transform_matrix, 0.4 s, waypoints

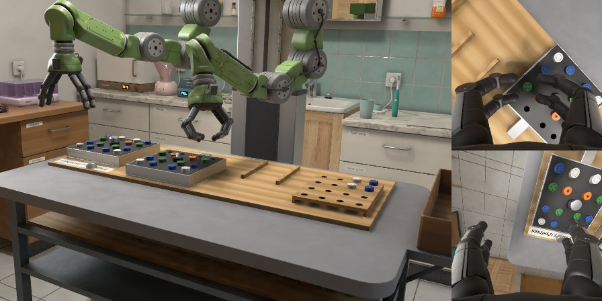R 581 -365 171, 0 0 -100, -26 97 0, 126, tips 18 -74 147, 18 74 147, -18 74 147, -18 -74 147. L 535 102 106, 27 26 -93, 72 -70 1, 28, tips 18 22 131, 18 -22 131, -18 -23 131, -18 22 131. Base. Camera 1613 719 390, -86 -45 -24, -47 88 3
right matrix: -0.966 -0.258 -0.003 0.581 -0.258 0.966 0.001 -0.365 0.003 0.002 -1.000 0.171; gripper: 0.126; thumb: 0.018 -0.074 0.147; index: 0.018 0.074 0.147; middle: -0.018 0.074 0.147; ring: -0.018 -0.074 0.147
left matrix: 0.646 0.716 0.266 0.535 0.666 -0.698 0.262 0.102 0.373 0.008 -0.928 0.106; gripper: 0.028; thumb: 0.018 0.022 0.131; index: 0.018 -0.022 0.131; middle: -0.018 -0.023 0.131; ring: -0.018 0.022 0.131
base: 0.000 0.000 0.000

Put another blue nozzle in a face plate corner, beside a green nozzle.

right matrix: -0.966 -0.258 -0.002 0.581 -0.258 0.966 0.000 -0.365 0.002 0.001 -1.000 0.171
left matrix: 0.644 0.718 0.264 0.524 0.665 -0.696 0.271 0.256 0.378 0.001 -0.926 0.106; middle: -0.018 -0.022 0.130
